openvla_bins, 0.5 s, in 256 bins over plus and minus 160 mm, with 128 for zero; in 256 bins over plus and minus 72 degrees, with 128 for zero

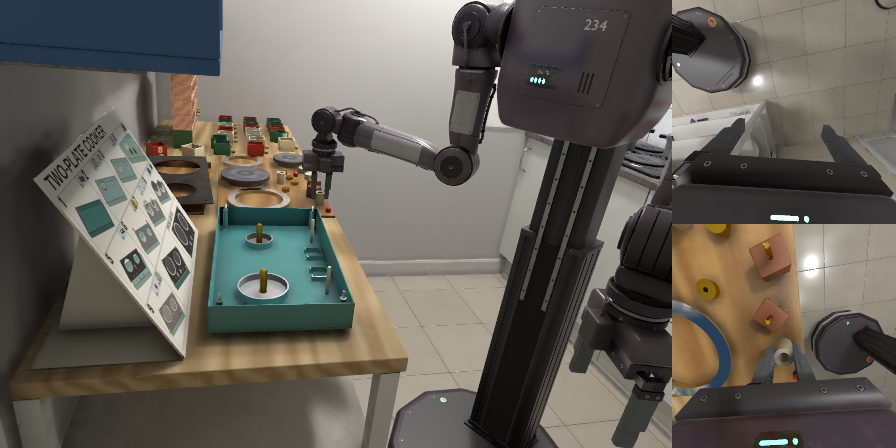R -45 -84 1336, -10 91 40, 98 3 18, 25. L 322 211 579, -9 91 40, -5 40 -92, 110. Base. Camera 496, 10 -91 -40

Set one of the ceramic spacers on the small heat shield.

130 103 116 128 128 128 29 128 128 128 128 128 128 255 128 128 128
